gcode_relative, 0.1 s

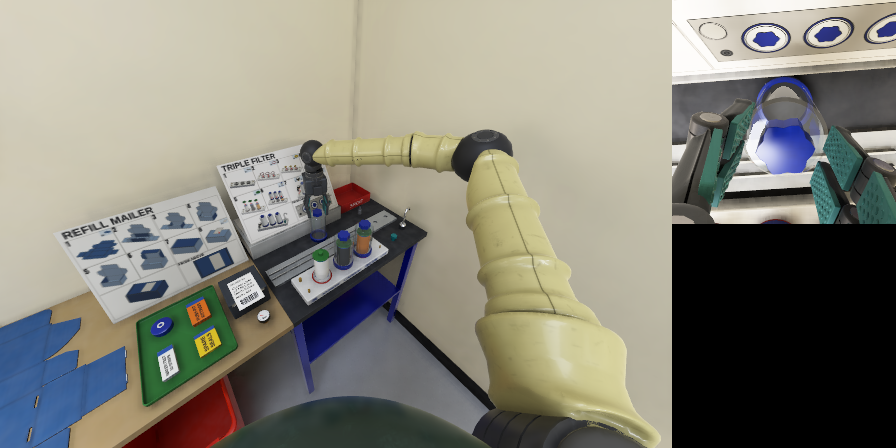R 857 -158 945, -1 0 -100, 1 -100 0, 56. Base. Head -16 39. Camera 132 -25 1465, 75 -22 -63, -28 -96 0

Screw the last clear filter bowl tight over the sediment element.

G91 G1 X0.0 Y0.0 Z0.0 A0.2 B-0.3 C0.0 S56.0
